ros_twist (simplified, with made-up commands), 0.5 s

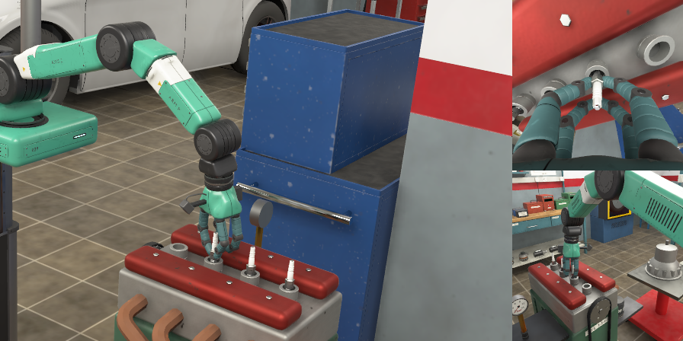R 700 -35 975, 5 11 -99, -92 39 0, 9, tips 18 -13 146, 18 12 147, -18 5 145, -18 -5 145. Camera 1584 -1434 1754, -47 81 -34, 84 53 9

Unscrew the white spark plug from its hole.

twist: {linear: {x: 0.000, y: 0.000, z: 0.000}, angular: {x: 0.00, y: 0.00, z: 0.00}}
gripper: {position: 0.027}
thumb: {thumb_x: 0.000, thumb_y: -0.037, thumb_z: 0.009}
index: {index_x: 0.000, index_y: 0.048, index_z: 0.014}
middle: {middle_x: 0.000, middle_y: 0.054, middle_z: 0.016}
ring: {ring_x: 0.000, ring_y: -0.054, ring_z: 0.016}
